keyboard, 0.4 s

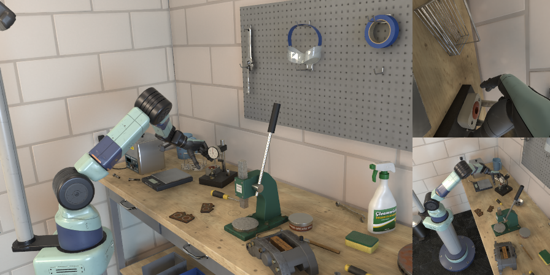R -44 589 1735, 54 78 -31, 55 -5 83, 96, tips 15 -11 123, 24 103 125, 6 105 125, -10 40 63, -22 39 57. Camera 668, -2 26 97, 100 7 0

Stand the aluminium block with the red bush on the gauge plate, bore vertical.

> a34 r36 s19 ring 0 0 2 little 0 0 1
